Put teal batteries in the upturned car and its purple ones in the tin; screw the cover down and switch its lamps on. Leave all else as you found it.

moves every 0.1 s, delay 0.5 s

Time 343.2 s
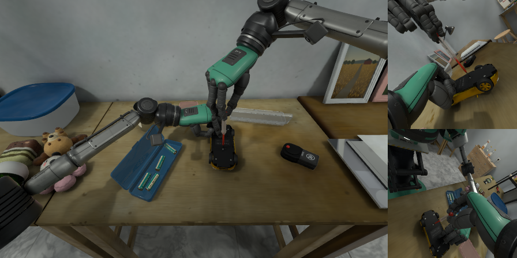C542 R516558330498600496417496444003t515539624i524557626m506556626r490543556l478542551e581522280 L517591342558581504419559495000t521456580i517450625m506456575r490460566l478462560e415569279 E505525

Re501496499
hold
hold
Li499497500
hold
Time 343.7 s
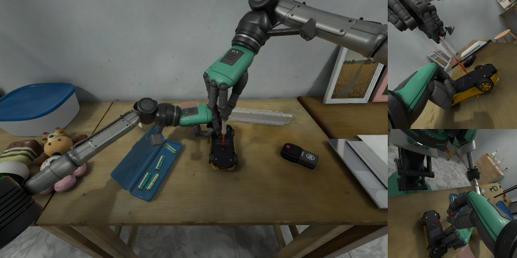C542 R516558330499600495423496436003t515539624i524557626m506556625r490543556l478542551e576522282 L517591343559581504419559495000t521456580i517450625m506456575r490460566l478462560e415570279 E505525

hold
hold
Rt503510497i498492497
Rt501504499i499497499m500498500
Rt500499500i500501500m500501500
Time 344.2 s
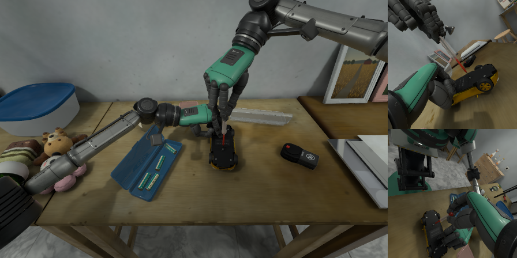C542 R516558330499600496423496436003t515539624i524557626m506556625r490543556l478542551e576521281 L517591343559581504419559495000t521456580i517450625m506456575r490460566l478462560e415570279 E505525

hold
Rt500499500i500501500m500502500
Rt500498500i500502500m500503500
Rt500496500i500504500m500504500
Rt500495500i500504500m500505500r500498503l500499503
Ri500502500m500503500
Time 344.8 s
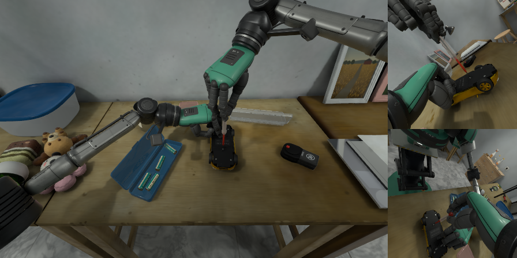C542 R516558330499600496423496436004t515538625i524558626m506556626r490543556l478542551e576521281 L517591343559581504419559495000t521456580i517450625m506456575r490460566l478462560e415570280 E505525

Rm500501500r500498507l501498506
Rt501500500i500499500r500500504l501499503
Rr500500503
Rr500500502l500500502
R500500500500504500500
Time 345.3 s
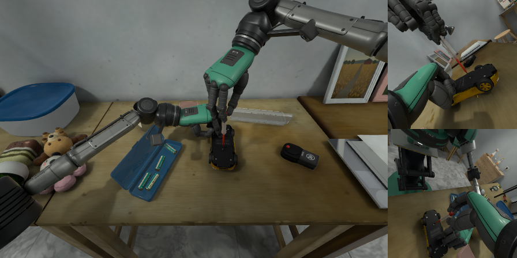C542 R516558330499600495423496436013t514533625i524562626m506561626r490543557l478541551e576521281 L517591342559581504419559495000t521456580i517450625m506456575r490460566l478462560e415569279 E505525

R500500500501509500500r500500502
R500500501501515500500r500500502l500500502
R500499501501521500500
R500499501501529500500r500499501l501500501
R500499501502535499500e534493481
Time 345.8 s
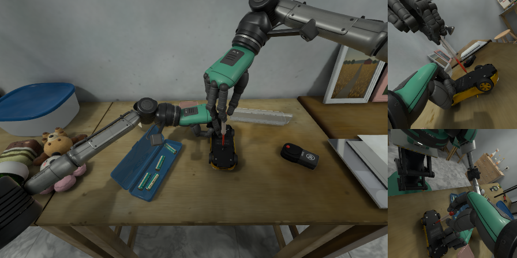C542 R516558330499600495423496436015t515532625i524562626m506562626r490541563l478539557e576521281 L517591342559581504419559495000t521456580i517450625m506456575r490460566l478462560e415569279 E505525

R501499501502540499500
R501499501502544499500e531486477
R501499501501546499500
R500499501501546500500e519477478
R500500501501545500500
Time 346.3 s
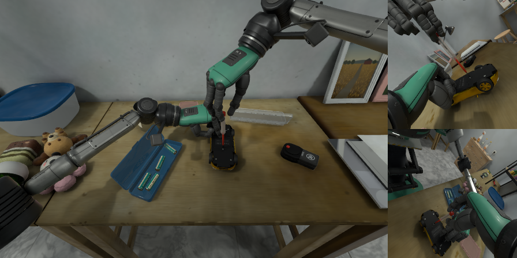C542 R516558331499600497408498462015t515532625i524562626m506562626r490541566l478539559e585521277 L517591342559581504419559495000t521456580i517450625m506456575r490460566l478462560e415569279 E505525

R501499501501545501500
R501500501500546501500e497469487
R501499501500546500500
R501499501500546500500e481467496
R502499501500546500500
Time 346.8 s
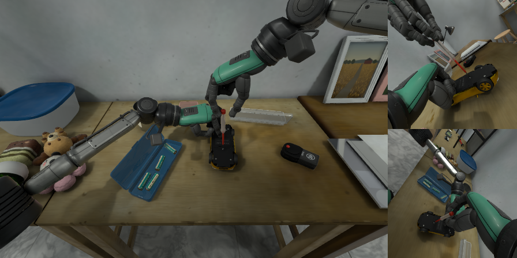C542 R517558331501600500406501535015t515532625i524562626m506562626r490540566l479539559e599513266 L517590342559581504419559495000t521456580i517450625m506456575r490460566l478462560e415569279 E505525

R503500501500547500500e469472504
R503500501500547499500 Li500497500
R502500501500547499500
R502500500500546499500e458485512
R502500499500546499500
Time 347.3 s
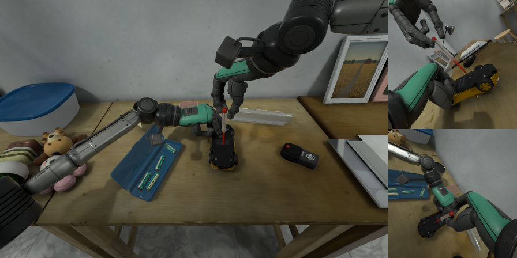C542 R517558332500600500459500591015t515532625i524562626m506562626r490540566l479539559e597498260 L517590342559581504419559495000t521456580i517450625m506456575r490460566l478462560e415569279 E505525

R502499499499546499500 Li499497500
R501500498499545499500e464507517
R500500498499542499500
R500501498499537499500
R500500498499531500500
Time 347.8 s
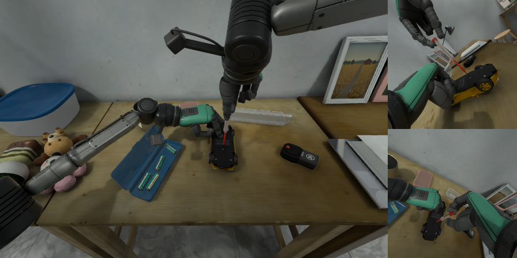C542 R518558332499600501537500593015t515532625i524562626m506562626r490540566l479539559e581488264 L517591343559581504419559495000t521456580i517450625m506456575r490460566l478462560e415570279 E505525

R500500498499524500500
R500500499499518500500
R500500500499510500500
R500501500500504500500
hold
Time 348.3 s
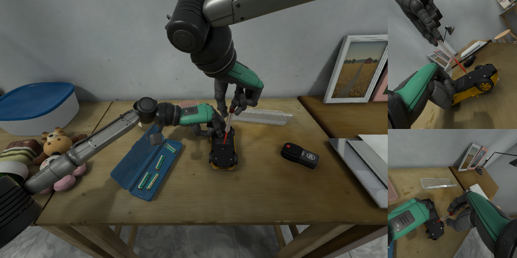C542 R519557331500600501590500544015t515532625i524562626m506562626r490540566l479539559e564489271 L517590342559581504419559495000t521456580i517449625m506456575r490460566l478462560e415569279 E505525

hold
Rt500502500i500497500m500498500
Rt500506500i500494500m500494500
Rt500506500i500493500
Rt500506500i499493500m500494500
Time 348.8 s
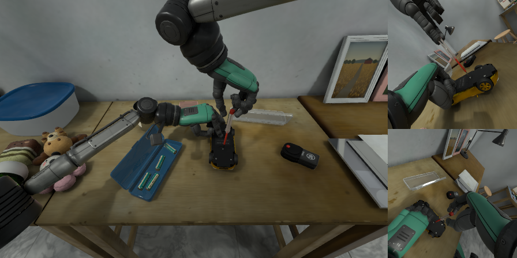C542 R519558331500600500598500518015t515532625i524562626m506562626r490540566l479539559e559492274 L517590342559581504419559495000t521456580i517449625m506456575r490460566l478462560e415569279 E505525

Rt500503499i499497499m500498499
Rt500507497i499497498m500497498r500500499l500500499
Rt501512495i499496497m499495497r500500497l500500497
Rt501513495i499495498
Rt501512496m500494497r500500497l501500497
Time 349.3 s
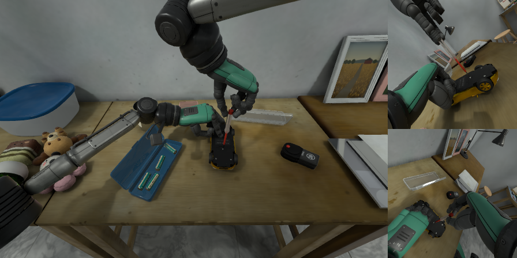C542 R519558331500600501598500518007t515536625i524557626m506558626r490540566l479539559e559492274 L517590342559581504419559495000t521456580i517449625m506456575r490460566l478462560e415569279 E505525

Ri499494498m500494497r500500497
R500501500r500500497l500501498
Rt500510497r500500497l500500498
hold
Ri498495498r500501497l500501498
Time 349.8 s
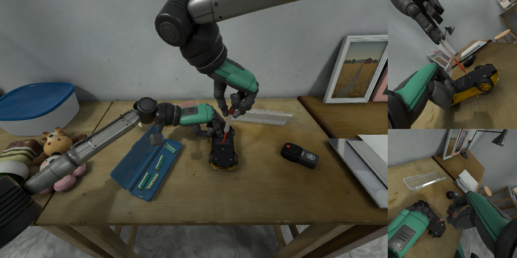C542 R519558331500600501598500518003t515538624i524555625m506557625r490540563l479539557e559492274 L517590342559581504419559495000t521456580i517449625m506456575r490460566l478462560e415569279 E505525

R500501500
hold
Rr499501499l500501499
hold
hold
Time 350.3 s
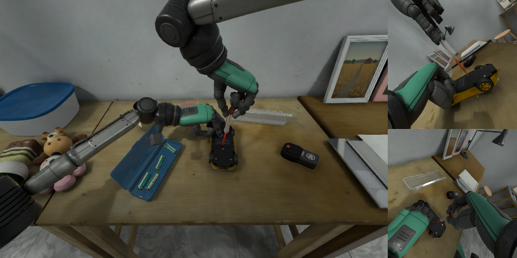C542 R519558331500600501598500518003t516538624i525555625m506557625r491540559l479540554e559492274 L517590342559581504419559495000t521456580i517449625m506456575r490460566l478462560e415569279 E505525

Rr500501499l500500499
R500499500
R499497500500500498500
R497496499501500496500
R493497499502500494500
R492498499502500493500
R495500499501500495500
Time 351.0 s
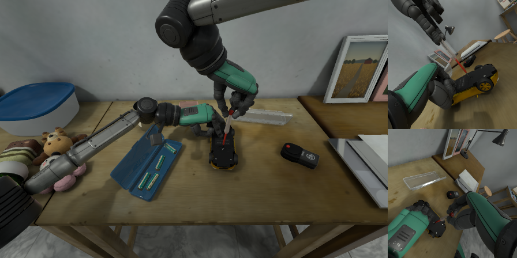C542 R519558331500600501598500518003t515538624i524555625m506557625r490542556l478542551e559492274 L517590342559581504419559495000t521456580i517449625m506456575r490460566l478462560e415569279 E505525

hold
R500500500 Li500498500
hold
hold
R500500500500498500500
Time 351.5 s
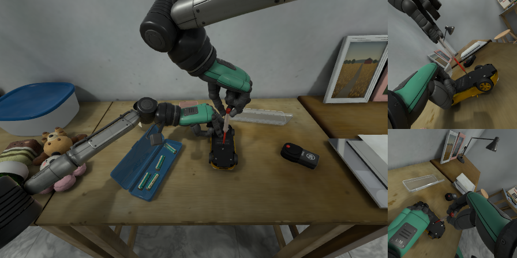C542 R517557330509600503598491518003t515538624i524555625m506557625r490542556l478542551e554492274 L517590342559581504419559495000t521456580i517449625m506456575r490460566l478462560e415569279 E505525

R500500500500495500500
R500500500500492500500
R500500500500492500500
R500500500500494500500
R500500500t499511496r500501500
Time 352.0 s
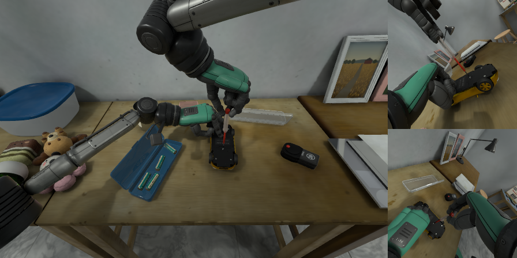C542 R517557330509600503598490518003t515538624i524555625m506557625r490542556l478542551e553492274 L517590342559581504419559495000t521456580i517450625m506456575r490460566l478462560e415569279 E505525

Li499497500
hold
hold
hold
hold
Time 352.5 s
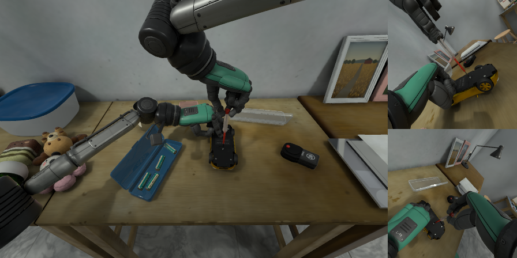C542 R517557330509600504595490529003t515538624i524555625m506557625r490542556l478542551e555491273 L517590342559581504419559495000t521456580i517450625m506456575r490460566l478462560e415569279 E505525

R500501500
hold
R500502500
R501502500
R501502500
R500502500
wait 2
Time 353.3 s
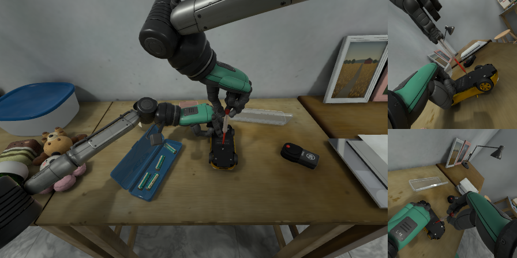C542 R516558330509600504595490529003t515538624i524555625m506557625r490543556l478542551e555491273 L517590342559581504419559495000t521456580i517450625m506456575r490460566l478462560e415569279 E505525

hold
R501501500
R501500500
R500499500
R500498500
hold
R501499500
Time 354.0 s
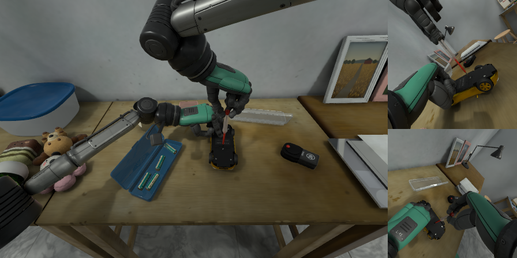C542 R517558330509600504595490529003t515538624i524555625m506557625r490543556l478542551e555491274 L517590342559581504419559495000t521456580i517450625m506456575r490460566l478462560e415569279 E505525

hold
hold
hold
hold
hold
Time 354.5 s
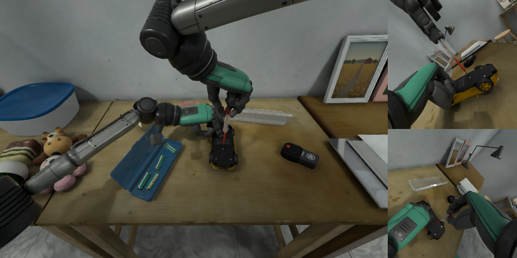C542 R517557330509600504595490529003t515538624i524555625m506557625r490543556l478542551e555491273 L517590342559581504419559495000t521456580i517450625m506456575r490460566l478462560e415569279 E505525

R500500501
hold
R500501500
R500502500
R500502500
R500502500
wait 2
R500502506496500499500
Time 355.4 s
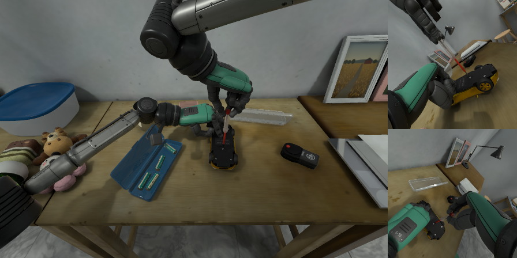C542 R517558330509600504595490529003t515538624i524555625m506557625r490543556l478542551e555491273 L517590342559581504419559495000t521456580i517450625m506456575r490460566l478462560e415569279 E505525

R499502510493501499500e487507505
R498502508494504499500
R499501503497506499500
R500501500499505499500
R501501499501503500500
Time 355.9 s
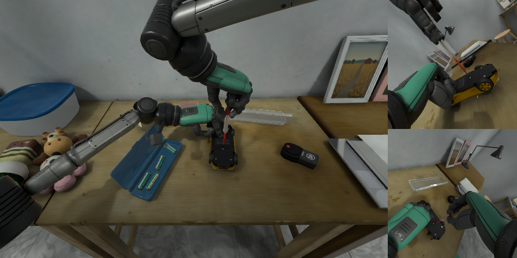C542 R517558331509600504595490529003t515538624i524555625m506557625r490543556l478542551e555491274 L517590342559581504419559495000t521456580i517450625m506456575r490460566l478462560e415569280 E505525

R502502491508501502500
R503501483514499503500
R503501484511492502500
R501502492505486500500
R500502499501489499500
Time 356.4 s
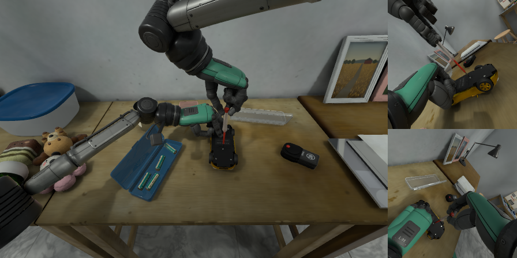C542 R516558333511599496597491523003t515538624i524555625m506557625r490543556l478542551e551494275 L517590342559581504419559495000t521456580i517449625m506456575r490460566l478462560e415569279 E505525

R500501502498495500500
R499500511492499499500
R497501519486501498500
R497501516489504498500e478512510
R498501506496507499500
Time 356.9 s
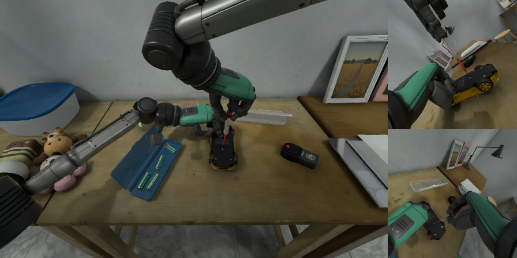C542 R517558328508599511594489533003t515538624i524555625m506557625r490543556l478542551e558489272 L517590342559581504419559495000t521456580i517450625m506456575r490460566l478462560e415569279 E505525

R501500495503506500500
R503501491507503501500
R502501493 Li500498500
hold
hold
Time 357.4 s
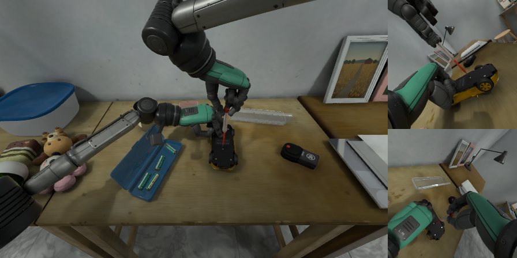C542 R516558333510599497594492533003t515538624i524555625m506557625r490543556l478542551e554493274 L517591342559581504419559495000t521456580i517450625m506456575r490460566l478462560e415570279 E505525

R500501500
Li499498500
hold
hold
hold
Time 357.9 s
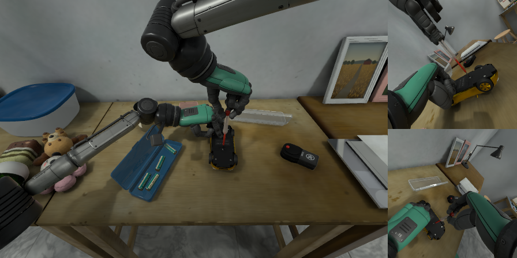C542 R517559331509600503595490528003t515538624i524555625m506557625r490543556l478542551e555491274 L517591343559581504419559495000t521456580i517450625m506456575r490460566l478462560e415570280 E505525

R500501500500495500500
R500501500500489500500
R501501499500482501500
R501501499500476501500
R501501500500470500500e533500495
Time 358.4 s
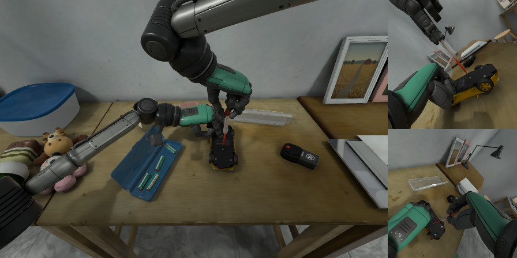C542 R517559331509600503595490528003t515538624i524555625m506557625r490543556l478542551e555491274 L517591343559581504419559495000t521456580i517450625m506456575r490460566l478462560e415570280 E505525

R501501500500464500500
R501501500499459500500 Li499497500
R502500500499456500500
R501501500499455501500e548507483
R501501500500455501500
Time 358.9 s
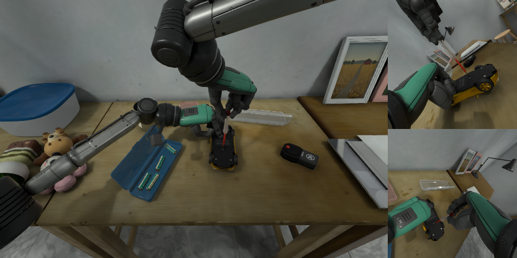C542 R517559330507600506584491553003t515538624i524555625m506557625r490543556l478542551e561489272 L517591343559581504419559495000t521456580i517450625m506456575r490460566l478462560e415570280 E505525

R501501500500454501500
R501501501499454500500e541520484
R501501501499454500500
R501500501500455500500t499510497m500493497
R501501501500455501500
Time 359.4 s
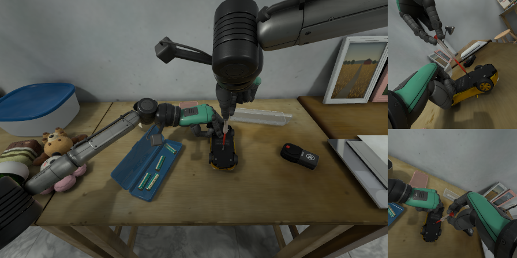C542 R517558331502600508528492596003t515538624i524555625m506557625r490543556l478542551e582491266 L517591342559581504419559495000t521456580i517450625m506456575r490460566l478462560e415569279 E505525

R501501502500455501500
R500501502500454500500e506529509
R500501502500454500500
R499500501499454500500
R499501501499455500500e483524523
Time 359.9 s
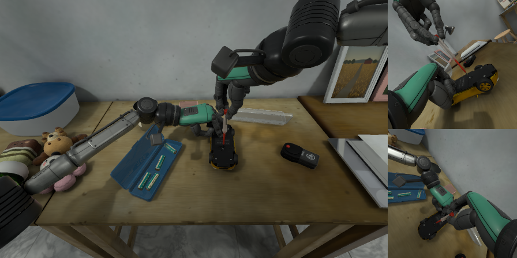C542 R517558330497600506453494588003t515538624i524555625m506556625r490543556l478542551e600501259 L517590342559581504419559495000t521456580i517450625m506456575r490460566l478462560e415569279 E505525

R499501500499455500500
R499500500500455500500e469512526
R499500499500456500500
R500501499500460499500
R500501499499465499500
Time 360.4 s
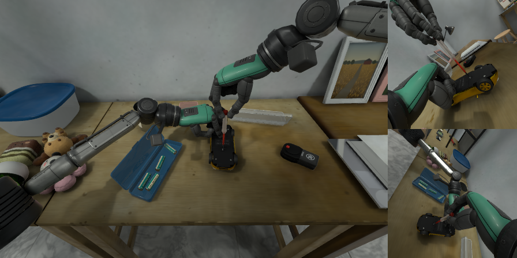C542 R517558331495600501404495529003t515538624i524555625m506556625r490543556l478542551e602515264 L517591343558581504419559495000t521456580i517450625m506456575r490460566l478462560e415570280 E505525

R500500500500471499500e469498514
R500500500500478500500
R500500500500485499500
R500500500500491499500t499508497i499496499m500495498
Rt499510497
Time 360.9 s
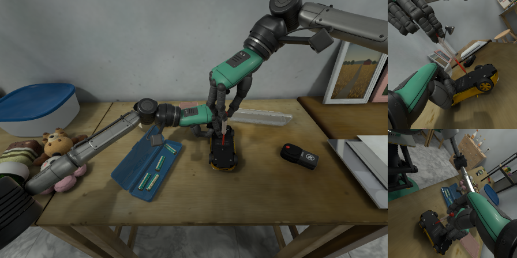C542 R517559330496600498409495458003t515538624i524555625m506556625r490543556l478542551e588522276 L517591343558581504419559495000t521456580i517450625m506456575r490460566l478462560e415570280 E505525

Rt499508498
Rt499507498i499497499m500495498
R500501500
Rt499503499i500498499m500498499
Rt500501500i500499500m499500500
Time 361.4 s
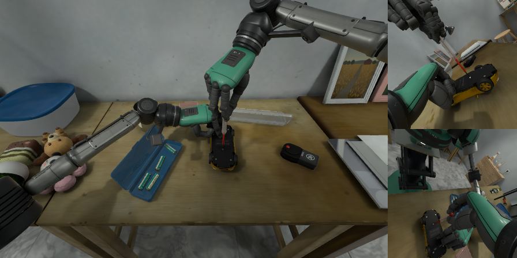C542 R517558330497600497426496433003t515538624i524555625m506556625r490543556l478542551e577521281 L517591343559581504419559495000t521456580i517450625m506456575r490460566l478462560e415570279 E505525

Rt500499500i500501500m500501500
Rt500499500i500502500m500502500
Rt500498500i500503500m500503500
R500500500t500497500i500503500m500503500
Ri500503500m500503500
Ri500503500m500501500r500499502l500499504
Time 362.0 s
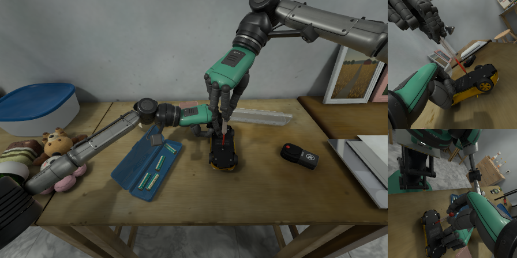C542 R517559330498600497426496433005t515537625i524556626m506557625r490543556l478542551e577521281 L517591343559581504419559495000t521456580i517450625m506456575r490460566l478462560e415570279 E505525

Rr500498506l500499503
Rr500499504l501498506
Rl500499503
Rr500500502l500500503
R500500500500503500500t500499500i499499500l500500502
